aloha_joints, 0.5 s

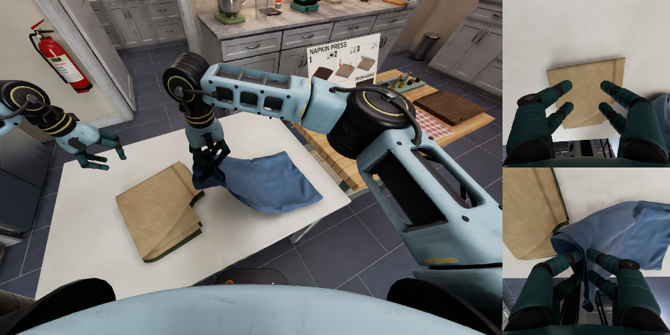R joints 94 -5 -85 75 -87 95 -35, 423 111 241, 0 0 -100, 42 -91 0, 0, tips 19 -9 128, 19 6 128, -19 8 128, -19 -9 129. L joints 77 84 -74 96 -84 85 -42, 457 436 201, 10 -15 -98, 57 -81 18, 38, tips 19 27 131, 19 -27 131, -19 -27 131, -19 27 131. Torso joints 702. Base. Head 0 54. Camera 127 2 612, 58 0 -81, 0 -100 0
[1.342, 1.458, -1.295, 1.682, -1.473, 1.486, -0.741, 0.34, 0.019, 0.027, 0.131, 0.019, -0.027, 0.131, -0.019, -0.027, 0.131, -0.019, 0.027, 0.131, 1.642, -0.088, -1.486, 1.301, -1.521, 1.663, -0.611, 0.00, 0.019, -0.009, 0.128, 0.019, 0.006, 0.128, -0.019, 0.008, 0.128, -0.019, -0.009, 0.129, 0.702, 0.000, 0.000, 0.000, 0.000, 0.949]

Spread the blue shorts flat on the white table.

[1.342, 1.458, -1.295, 1.683, -1.473, 1.486, -0.741, 0.34, 0.019, 0.027, 0.131, 0.019, -0.027, 0.131, -0.019, -0.027, 0.131, -0.019, 0.027, 0.131, 1.659, -0.294, -1.485, 1.119, -1.520, 1.657, -0.586, 0.00, 0.019, 0.009, 0.118, 0.019, -0.021, 0.109, -0.019, -0.022, 0.108, -0.019, 0.022, 0.109, 0.703, 0.000, 0.000, 0.000, -0.002, 0.948]
